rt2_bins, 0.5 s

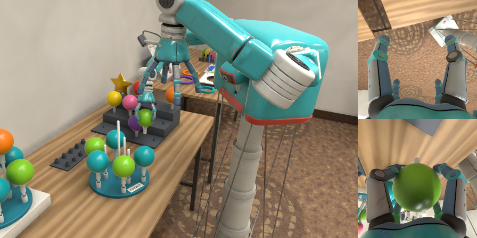R 387 -319 926, 7 38 -92, -57 78 27, 81, tips 0 -49 123, 48 0 123, 0 45 123, -46 0 123. L 439 331 1323, 0 0 -100, 0 -100 0, 126, tips 0 73 123, 73 0 123, 0 -73 123, -73 0 123. Base. Camera 623 1058 1602, -25 -87 -43, -97 25 7

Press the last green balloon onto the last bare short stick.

0 158 217 135 128 128 129 121 128 128 128 128 128 128 128 128 128 128 128 128 128 128 128 128 128 128 0 128 128 128 128 128 128 128 128 128 128 128 128 128 128 128
